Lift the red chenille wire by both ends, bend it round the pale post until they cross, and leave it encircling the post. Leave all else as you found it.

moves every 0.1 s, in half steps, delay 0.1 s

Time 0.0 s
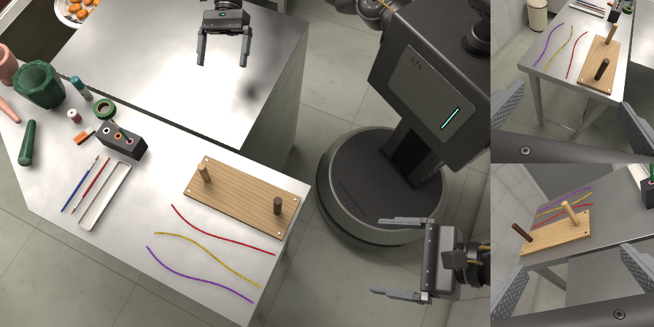C567 R466690399485542411408527528110e499699504 L542674280420556520526503597110e645664241

hold
B505500500
B518500500
B533500500
B544500500
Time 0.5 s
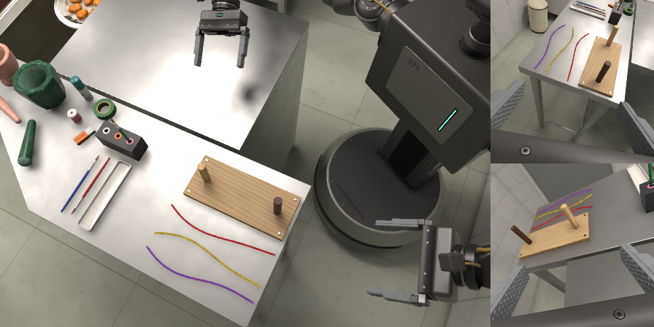C567 R463689397485542410408526528110e496699503 L539673278420556519526504597110e642664239

B544500501
B535500501
B520500500
hold
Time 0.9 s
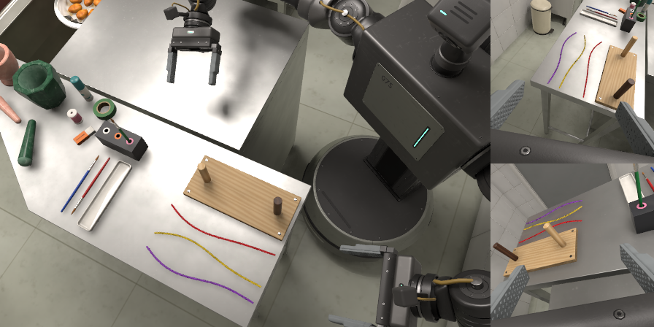C567 R447690387485542411408527528110e481699493 L523674268420557520526503597110e627664230

hold
hold
hold
R498502496 L496502498
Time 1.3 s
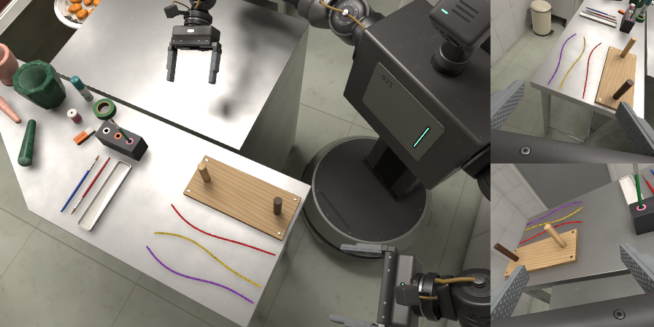C567 R448689387485542411408527528110e480699492 L523674268420556520526503597110e626664229

R497502484506496503500 L492502505500500496500
R495502466513492509490e459494450 L487504513497500492490
R488506441519486512500e443476425 L474512519497502488500
R485512425523484514477e437460411 L466520521497502484480
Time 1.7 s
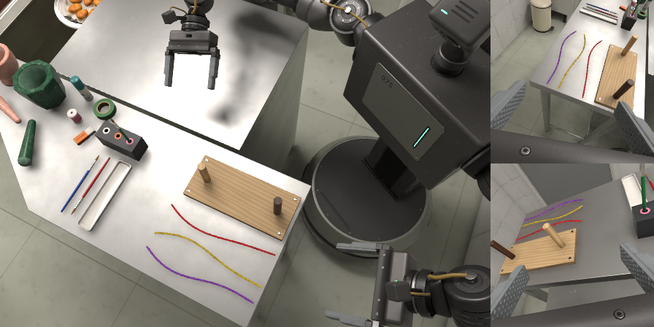C567 R447690383487547413406521526107e475699487 L521674270422559519526503596100e623662229

R484512417526482516500e443448409 L462526526494502482500
R484516415526480516483e454440412 L462532528494502482483
R484518413526478516500e461434407 L461536530494502482500
R484522411526478516480e469428408 L460542528496502482480e442470520
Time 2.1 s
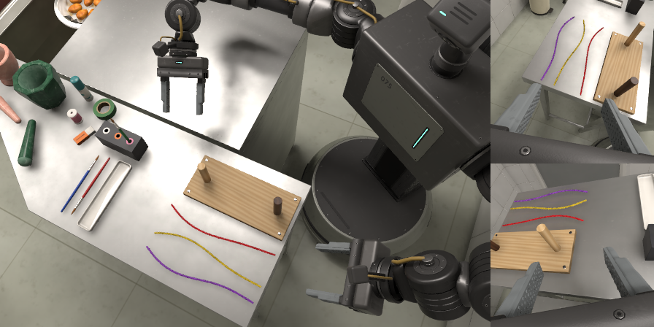C567 R443693365493560421401508515070e464689469 L513680275430569518528503596069e610657231

R484526411525478514500e477426410 L460550528496502482500e444474521
R484528413523478512483e485426407 L462552528495502484483e440484522
R484530415523476512500e493428402 L462556528495502484500
R482534417523476512490e500430398 L464560525496502482490
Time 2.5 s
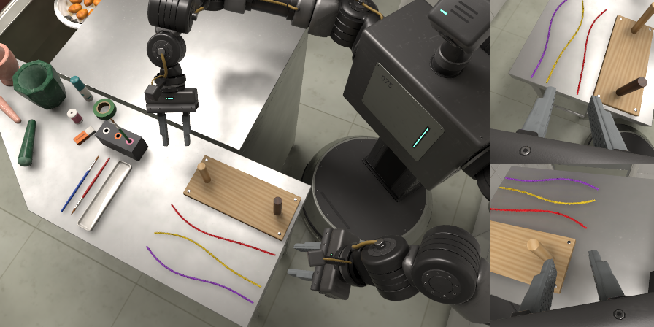C567 R440699347499573432400497498039e459674449 L505691281440578517530503595039e597652236

R483534421521476512500e506440391 L466562525496502482500
R485538425521474510500 L468562523494502482500e443490529
R487542431521472508500e517466380 L470562523494502482500e447488531
R488544437521472508500e524468375 L474560521495502484500
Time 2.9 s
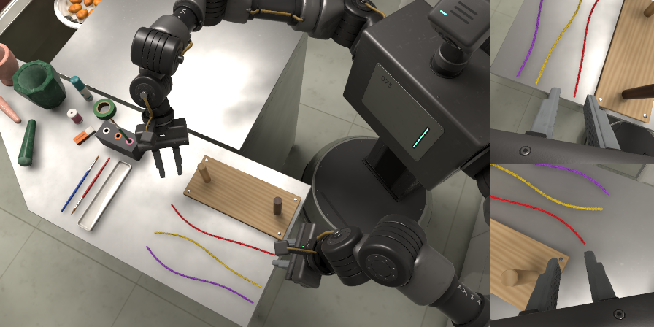C567 R437706331505583445403492479030e460662427 L498703286451586515532502595029e584652241

R489548447521472508500 L479564516496502482500
R494550452521472506497 L481562514496502482500
R497552464520472504500e545496381 L487560511496502482500
R496550476518474504500 L491554509495502484500
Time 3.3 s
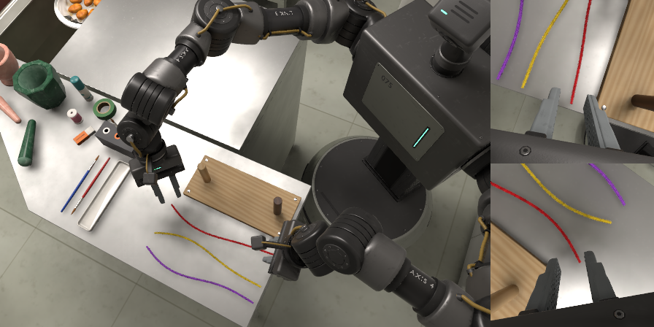C567 R435716321511591460410492458030e466657401 L493716289462592513533500594029e572653246

R497540486513482505500 L495544507
R499534492 L498532504498500496500
R500520498502498500500 L500516502
R498508502
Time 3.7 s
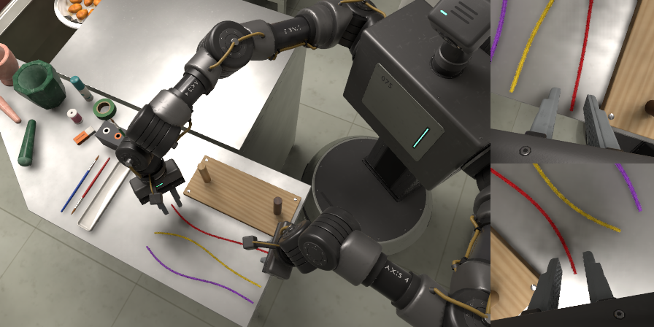C567 R434724318513594468415494448027e472659385 L493725290468594511534500594029e566657249

hold
hold
L500500500
R502502500 L500502500
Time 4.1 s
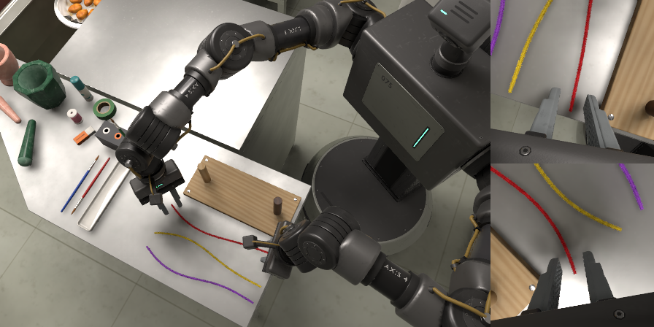C567 R434725318513594468415494448027e473660385 L493725290468594511534500594029e566657249

R504506500498502500500 L500506502
R504510500 L500510502
R502510502500504502500 L498512504
R502512500 L498510502502498500500
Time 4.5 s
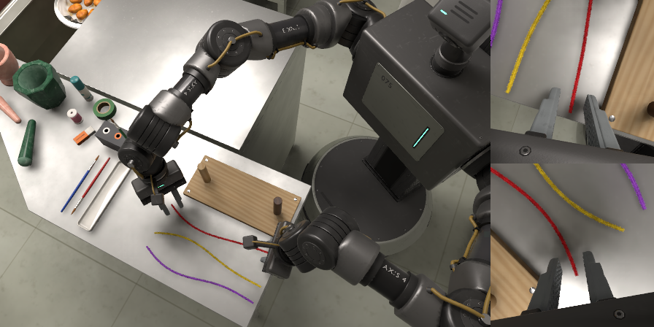C567 R435726318513594467414494449027e471660387 L492726291468594511534500594029e566658249

R502512500 L500510500
R502512500 L502510500
R500510500 L500512500
R500510500 L500512502
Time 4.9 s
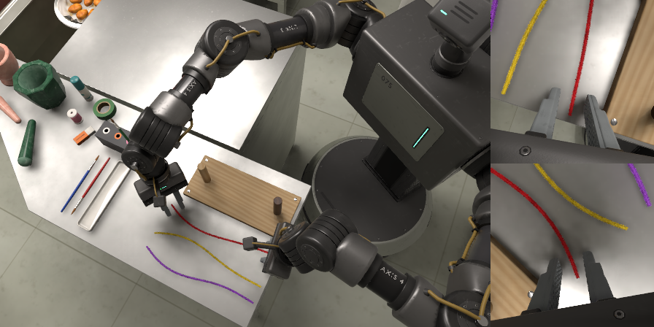C567 R435729318512594468414494450027e470662388 L492729291468594512533499594029e565660249

R500510500 L500512500
R500500500 L500500500500500500497
hold
hold
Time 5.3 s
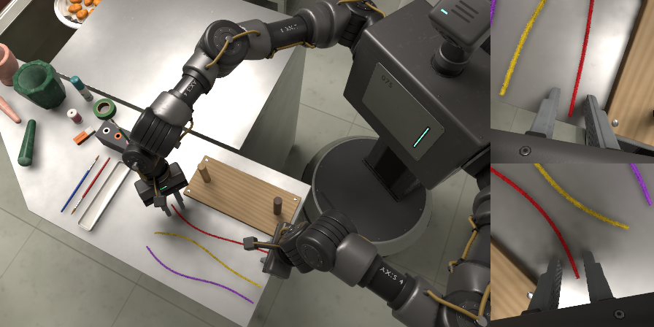C567 R435729318512594468414494450027e470662388 L492729291467594512533500594029e565660249

hold
hold
hold
hold
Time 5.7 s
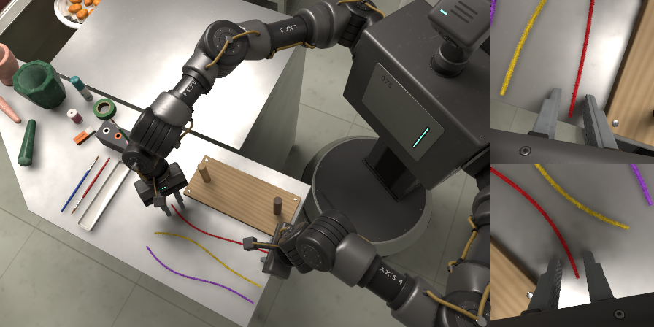C567 R435729318512594468414494450027e470662388 L492729291468594512533500594027e565660249

R500502500 L500502500
R500504500498500500473 L500504500500500500473
hold
L500504504
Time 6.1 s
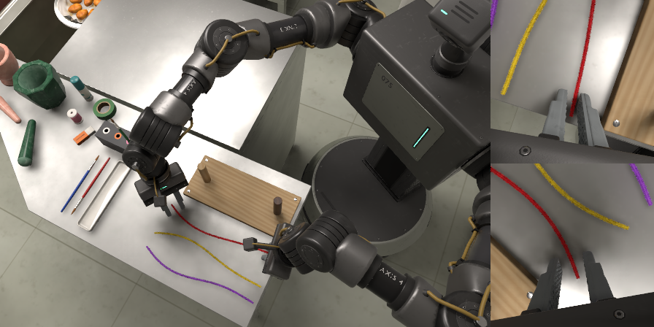C567 R435729318512594467414493450026e470662389 L492729290467594511533500594007e565660249

hold
R498504498500500500500
hold
R498502498
